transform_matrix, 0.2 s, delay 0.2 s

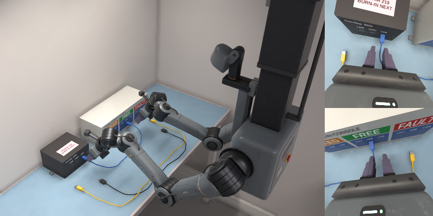R 705 -158 90, 55 0 -83, -1 -100 0, 23. L 709 213 89, 57 0 -82, 1 -100 0, 23. Base. Camera -266 1153 1274, 44 -70 -56, -83 -55 3
right matrix: 0.832 -0.006 0.555 0.705 -0.005 -1.000 -0.003 -0.158 0.555 0.000 -0.832 0.090; gripper: 0.023
left matrix: 0.819 0.006 0.574 0.709 0.006 -1.000 0.002 0.213 0.574 0.002 -0.819 0.089; gripper: 0.023
base: 0.000 0.000 0.000

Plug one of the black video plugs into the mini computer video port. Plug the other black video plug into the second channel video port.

right matrix: 0.839 -0.017 0.545 0.614 -0.013 -1.000 -0.011 -0.210 0.545 0.003 -0.839 0.085; gripper: 0.034
left matrix: 0.833 0.000 0.553 0.626 0.002 -1.000 -0.004 0.233 0.553 0.004 -0.833 0.084; gripper: 0.036
